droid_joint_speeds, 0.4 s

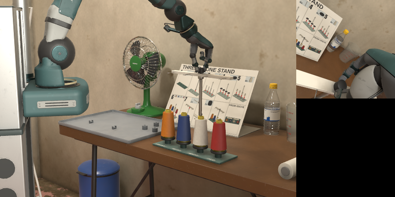R joints -12 12 117 14 0, 568 120 1048, 0 0 -100, 98 21 0, 7, tips 14 30 124, 19 60 126, 6 45 63. Torso joints 643. Base. Camera 114 -1384 1233, 17 97 -19, 99 -17 0

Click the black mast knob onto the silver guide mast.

[0.00, 0.03, 0.01, -0.04, 0.00, 1.00, 0.004, 0.000, -0.001, 0.000, 0.000, 0.000, 0.000, 0.000, 0.000, 0.000, 0.000, 0.000, 0.000]
